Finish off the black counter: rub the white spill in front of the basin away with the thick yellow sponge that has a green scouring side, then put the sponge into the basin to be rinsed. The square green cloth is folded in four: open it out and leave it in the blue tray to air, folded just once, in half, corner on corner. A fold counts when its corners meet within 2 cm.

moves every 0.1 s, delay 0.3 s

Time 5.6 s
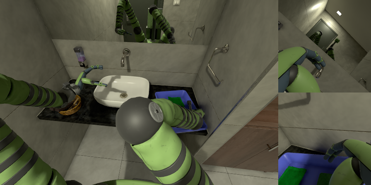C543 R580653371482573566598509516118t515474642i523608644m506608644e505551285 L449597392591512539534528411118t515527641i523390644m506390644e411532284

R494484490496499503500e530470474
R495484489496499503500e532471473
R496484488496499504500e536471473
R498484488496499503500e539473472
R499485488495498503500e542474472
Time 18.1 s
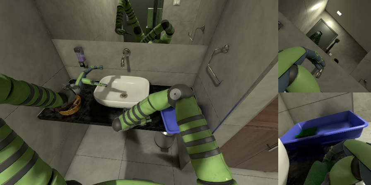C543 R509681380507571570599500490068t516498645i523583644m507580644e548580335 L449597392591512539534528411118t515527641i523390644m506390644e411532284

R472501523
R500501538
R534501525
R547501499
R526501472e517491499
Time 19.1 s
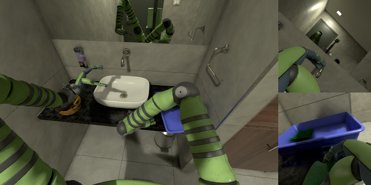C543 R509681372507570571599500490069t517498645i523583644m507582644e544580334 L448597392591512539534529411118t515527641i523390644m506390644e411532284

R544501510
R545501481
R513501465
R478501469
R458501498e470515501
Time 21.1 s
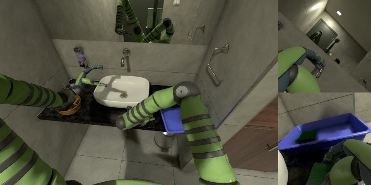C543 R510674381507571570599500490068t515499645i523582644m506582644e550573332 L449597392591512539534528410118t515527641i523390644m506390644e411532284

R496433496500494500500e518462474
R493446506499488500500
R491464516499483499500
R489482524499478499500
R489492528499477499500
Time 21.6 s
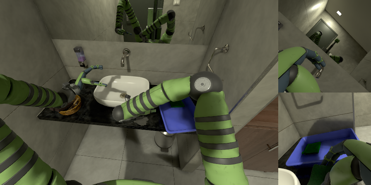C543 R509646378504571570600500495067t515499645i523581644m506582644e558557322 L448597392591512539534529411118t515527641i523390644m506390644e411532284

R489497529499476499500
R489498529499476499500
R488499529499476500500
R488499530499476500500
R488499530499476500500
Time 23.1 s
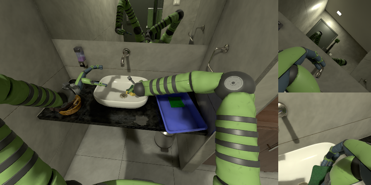C543 R488639414447576537556499583067t515499645i523581644m506582644e579562324 L448597392591512539534529411118t515527641i523390644m506390644e411532284

R482550532500492501500
R484553525e482547526
R488549519
R492541512
R496533506
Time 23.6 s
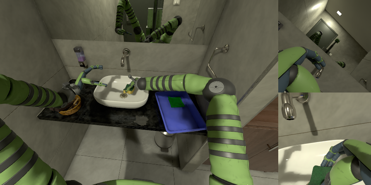C543 R480653428440577522535500594067t515499645i523581644m506582644e573578335 L448597392591512539534528411118t515527641i523390644m506390644e411532284

R498527501
R500521500
R501514499
hold
hold
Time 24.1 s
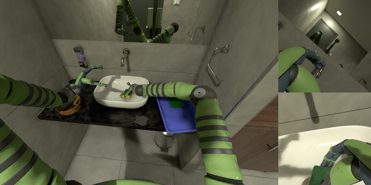C543 R477669433440577522535500594067t515499645i523581644m506582644e570590340 L448597392591512539534528411118t515527641i523390644m506390644e411532284

hold
hold
Rt499503501
Rt499497502i500503500m500502500
Rt499489501i500512500m500512500
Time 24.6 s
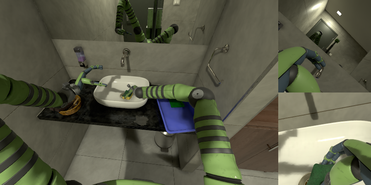C543 R477672433440576523536500593067t516499645i523581644m506582644e570591340 L448597392591512539534528411118t515527641i523390644m506390644e411532284

Rt500486499i500518500m500517500
Rt501490498i500515499m500515499
Rt500489495i500510499m500511499
Rt500494497i500503499m500504499
Rt500498499m499500500
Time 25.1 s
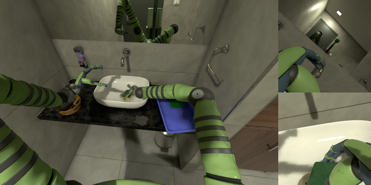C543 R477672433440577523536500593095t515486645i523596644m506596644e570591340 L448597392591512539534528411118t515527641i523390644m506390644e411532284

Rt500501500i500499500m500498500
Rt500501499
Rt500501500
hold
R501497499
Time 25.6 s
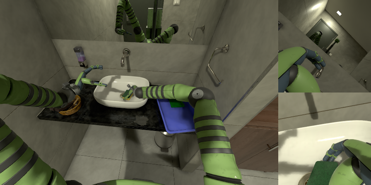C543 R477672433440576523536500593106t515481643i523601643m506601644e570591340 L448597392591512539534528411118t515527641i523390644m506390644e411532284

R501490498
R502480498
R503464496e504478492
R505451496e506472489
R507441495501499500500e510467485
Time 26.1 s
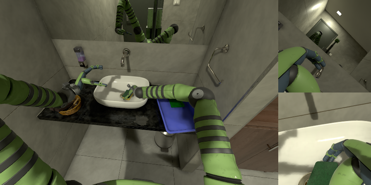C543 R477671433440576523536500593104t515482643i523601643m506601644e570589340 L448597392591512539534528411118t515527641i523390644m506390644e411532284

R511439494502496499500t500503500i500496500m500497500e514466483
R522445495505492498500t500505503i500490500m500491500
R534456496508487498500t500512501i500487500m500488500
R542472498511484497500i500487500m500488500
R545485498512482497500t500511499i500487500m500488500
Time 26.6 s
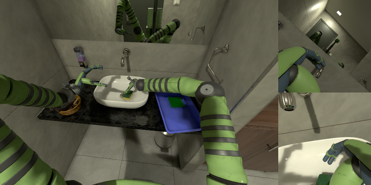C543 R479649431440576523533498594101t515483643i523599643m506599644e575575333 L448597392591512539534528411118t515527641i523390644m506390644e411532284

R545493498512481497500t499502499i500488500m500488500
R546497498512481497500t500501497i500488500m500488500
R546497499512481497500t500506498i500488500m500488500
R546499498511482495500t500508501i500490500m500488500
R545501499510482492500t500512502i500496500m500495500
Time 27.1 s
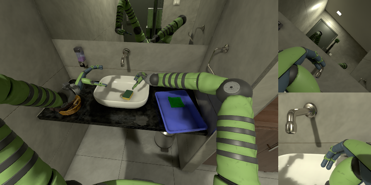C543 R497639431438576520509482598071t515493645i523578643m506580644e592571327 L448597392591512539534528411118t515527641i523390644m506390644e411532284

R544503499510483489500t500512501i500497500m500495500
R541508499508485486500t500512501
R539510499507488484500t500501500i500499500m500499500
R535513498506490482500t500507501i499493499m500496499
R533514498505492480500t500502500i500499500m500499500
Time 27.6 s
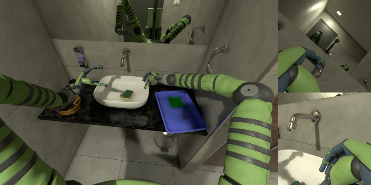C543 R516640431442579516480467592044t515508646i523567643m506567644e601570323 L448597392591512539534529411118t515527641i523390644m506390644e410532284

R531515498505492479500t500507501i500498499m500498499
R531515498504493479500t500518501i499492498m500496499
R531515498504493479500t500501500i500502501m500501501e481488499
R530516498504493479500m500502501e482490499
R529516498505493479500e483492500
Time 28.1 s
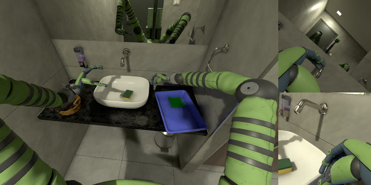C543 R532647430463591517458468585033t515516647i523564643m506564643e596564321 L448597392591512539534529411118t515527641i523390644m506390644e410532284

R530516498505493479500e487494500
R531516498505493479500
R531517497504493479500
R530518497504493479500
R530518497504493479500
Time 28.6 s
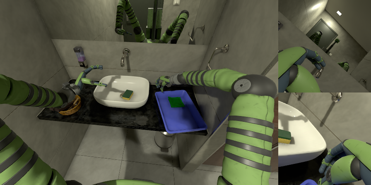C543 R547655430491597521441478578034t515516647i523566644m506566644e590560320 L448597392591512539534529411118t515527641i523390644m506390644e410532284

R528517498505493480500
R526515498504493481500
R521512498503495485500
R515508498502497489500
hold
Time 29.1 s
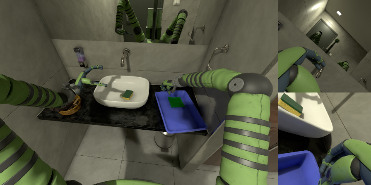C543 R561662430518594528429493570035t515516647i523566644m506566644e587559320 L448597392591512539534529411118t515527641i523390644m506390644e410532284

R503501499501499498500
hold
hold
hold
R506502495
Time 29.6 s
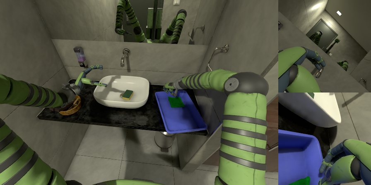C543 R567665430528591532425500566035t515516647i523566644m506566644e585559321 L448597392591512539534529411118t515527641i523390644m506390644e411532284

R513505490
R524511482
R530514478
R529517478
R523517483
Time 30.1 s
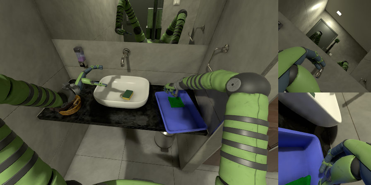C543 R569667429528591532425500566035t515516647i523566644m506566644e589559320 L448597392591512539534528411118t515527641i523390644m506390644e411532284

R515517489
R508517494
R504517497
R501516497
R500511493
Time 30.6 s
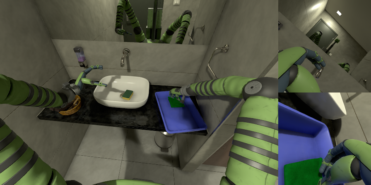C543 R579674422528591532425500566035t515516647i523566644m506566644e601563317 L448597392591512539534529411118t515527641i523390644m506390644e410532284

R500505488
R501501482
R502500479
R501501480
R502499482
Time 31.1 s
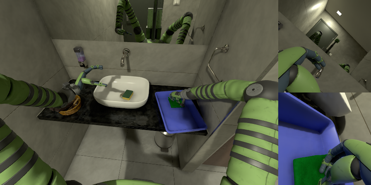C543 R580679419528590532425500566035t515516647i523566644m506566644e604564317 L448597392591512539534529411118t515527641i523390644m506390644e410532284

R501493488
R499484494
R492476504i501501500
R482471512
R472473519
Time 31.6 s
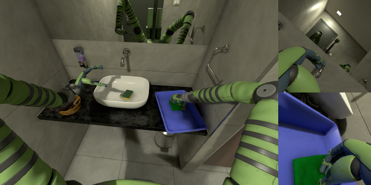C543 R580678413528591532425500566035t515516647i523566644m506566644e606561313 L448597392591512539534529411118t515527641i523390644m506390644e410532284

R467476522
R470483519i499499500
R478488514
R488493507
hold
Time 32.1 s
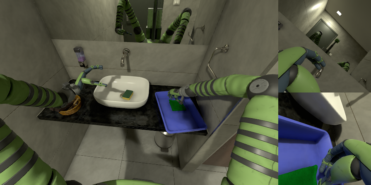C543 R571667419528591532425500566035t515516647i524567644m506566644e592555315 L448597392591512539534529411118t515527641i523390644m506390644e410532284

hold
hold
R502505500
R503512501
R504520502
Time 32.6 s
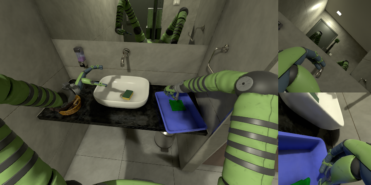C543 R566665422528591532425500566035t515516647i523566644m506566644e589555316 L448597392591512539534529411118t515527641i523390644m506390644e410532284

R503523502
R502522501
R502519501
R501517500
R500514500
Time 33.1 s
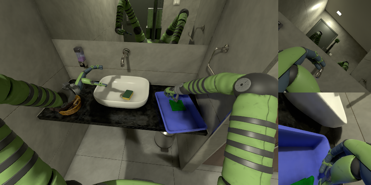C543 R567672423528591532425500566035t515516647i523566644m506566644e591560319 L448597392591512539534528411118t515527641i523390644m506390644e410532284

R500509499
hold
hold
Rt500502500i500497500m500497500
Rt500505500i500495500m500495500
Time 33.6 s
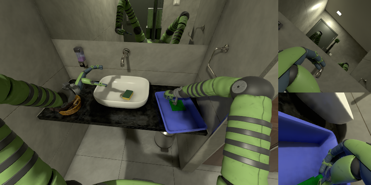C543 R567678423528591532425500566035t515516647i523566644m506566644e593564322 L448597392591512539534529411118t515527641i523390644m506390644e410532284

Ri500495500m500495500
Rt500505500i500495500m500495500
Rt500505500i500495500m500495500
Rt500505500i500495500m500495500
Rt500505500i500495500m500495500
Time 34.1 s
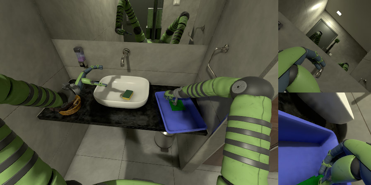C543 R567679423528591532425500566026t515519647i523561644m506561644e593564322 L448597392591512539534529411118t515527641i523390644m506390644e410532284

Rt500505500i500495500m500495500
Rt500505500i500495500m500495500
Rt500505500i500494500m500495500
Rt501505500i500494500m500495500
Ri500494500m500495500
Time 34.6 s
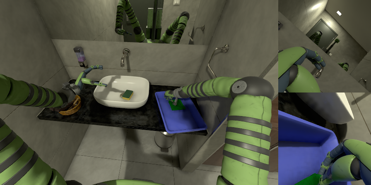C543 R567678423528591532425500566013t514526646i523553644m506553644e593564322 L448597392591512539534529411118t515527641i523390644m506390644e410532284

Rt501504500i500494500m500494500
Rt500504499i500493499m500494499
Rm500494500
Rt501502500i499496498m500498499
Rt501507500i498493497m500497498
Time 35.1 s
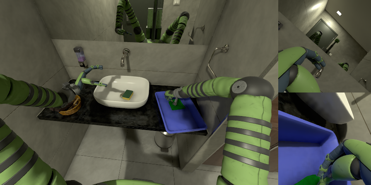C543 R567678423528591532425500566002t515529646i524546645m506545644e593564322 L448597392591512539534529411118t515527641i523390644m506390644e410532284

Rt501513500i497490496m499495497
R501498499t501515499i497489495
R505494497
R509488495i496491495
R512484494
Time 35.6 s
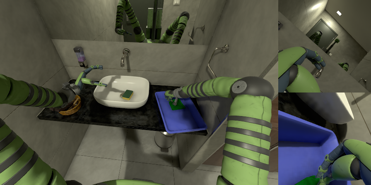C543 R567678423528591532425500566000t514529646i524544645m506544644e593564322 L448597392591512539534529411118t515527641i523390644m506390644e410532284

R511484494
R508489496i497490495
hold
hold
hold
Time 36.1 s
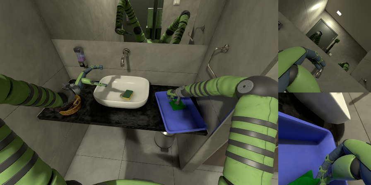C543 R571674421528591532425500566000t513530646i523544645m506544644e595560318 L448597392591512539534529411118t515527641i523390644m506390644e410532284

R507495495501500499500
R515492490
R524487484502501498500
R528486479502502498500
R528485473500505500500
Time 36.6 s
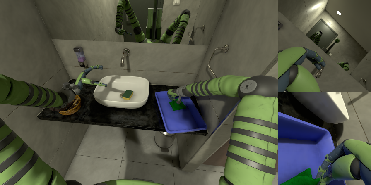C543 R573673420528590532425500566000t514530646i524544645m506544644e597559316 L448597392591512539534528411118t515527641i523390644m506390644e411532284

R525486468498508502500
R520488465496513505500
R516490464495516507500
R511494467496519508500
R506498472497519509500
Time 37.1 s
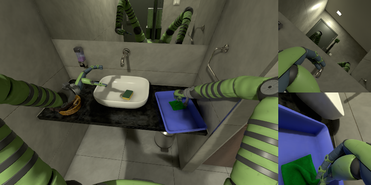C543 R584667410530590531430500571000t514530646i524544645m506544644e602552306 L448597392591512539534529411118t515527641i523390644m506390644e410532284

R502501476499520509500e499491489
R500503479499520510500
R500503479499521509500
R499504479499520509500
R498504479500520509500
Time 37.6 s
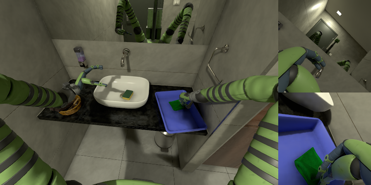C543 R587666397525595519452495588000t514530646i524544645m506544644e601546299 L448597392591512539534528411118t515527641i523390644m506390644e410532284

R497505480501520510500
R493508481502520511500
R490510481502520511500
R487512481502519511500
R486513482502519511500m500494497
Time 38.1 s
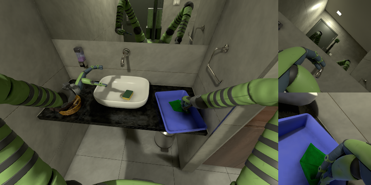C543 R586668389516598512482491598000t513530646i524544645m506544644e602544296 L448597392591512539534529411118t515527641i523390644m506390644e410532284

R486512483502518510500
R487511484502517510500
R490508487502513507500e507507504
R493506490501509505500e506506503
R496503495501505503500e504504502
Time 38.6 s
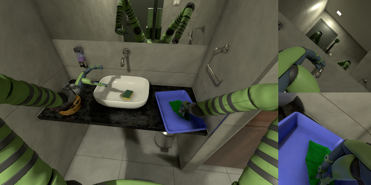C543 R580674381503599512512488599000t513530646i524544645m506544644e605546297 L448597392591512539534529411118t515527641i523390644m506390644e410532284

R498501497
hold
hold
hold
Rt502508500i498497497m500500498
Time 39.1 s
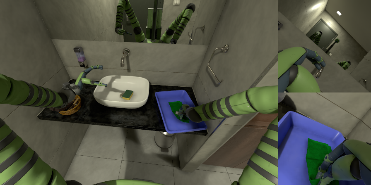C543 R577676378498599514524487596000t513531646i524544645m506544644e607548298 L448597392591512539534529411118t515527641i523390644m506390644e410532284

Rt502497501i500509499m500510499
Rt502491500i500516499m500514499
Rt501488500i500516499m500515499
Rt500490500i499511500m500510500
Rt500495500i499504500
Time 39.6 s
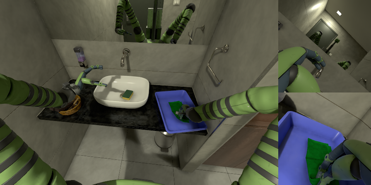C543 R577676378498599514523487596003t514531646i524549644m506549643e607548298 L448597392591512539534529411118t515527641i523390644m506390644e410532284

Rt500498500m500501501
R500498499
R500491497
R500481495
R502467492
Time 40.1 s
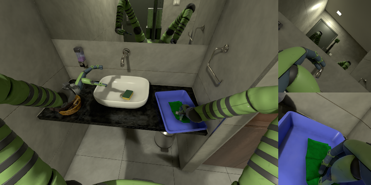C543 R577676378498599514523487596027t515520647i523562644m506562644e607548298 L448597392591512539534529411118t515527641i523390644m506390644e410532284

R505456490499501500500t500497500i500503500m500503500
R514450489497501499500t500491500i500508501m500509500
R524450488494502499500t500486499i500514500m500514500
R531457490493502499500t500486499i500514500m500514500
R534464492492502500500
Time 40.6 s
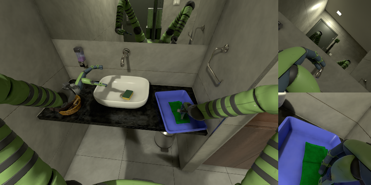C543 R578664376498599513524488596030t515519647i523563644m506563644e603539286 L448597392591512539534529411118t515527641i523390644m506390644e410532284

R531473494493502499500i500504500
R526478496494501499500
R518486496495501499500
R510492497497500500500
hold
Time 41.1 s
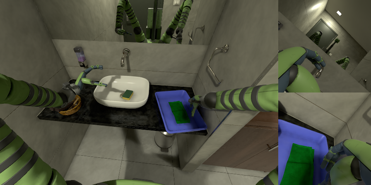C543 R591648372500600503527497596060t515503646i523578644m506579644e600532272 L448597392591512539534529411118t515527641i523390644m506390644e410532284

hold
hold
hold
hold
hold
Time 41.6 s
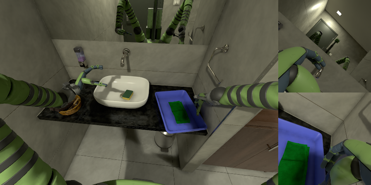C543 R594645371500600500527500596061t515503646i523578644m506579644e600532271 L448597392591512539534529411118t515527641i523390644m506390644e410532284

hold
hold
hold
hold
hold
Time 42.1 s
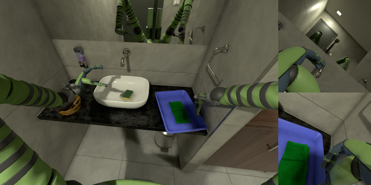C543 R594645371500600500527500596061t515503646i523578644m506579644e600532271 L448597392591512539534529411118t515527641i523390644m506390644e410532284

hold
hold
hold
hold
hold
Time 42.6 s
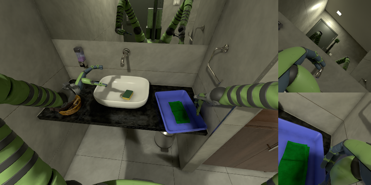C543 R594645371500600500527500596061t515503646i523579644m506579644e600532271 L448597392591512539534529411118t515527641i523390644m506390644e410532284

hold
hold
hold
hold
hold
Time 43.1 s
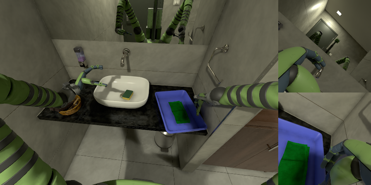C543 R594645371500600500527500596061t515503646i523578644m506579644e600532271 L448597392591512539534529411118t515527641i523390644m506390644e410532284

done
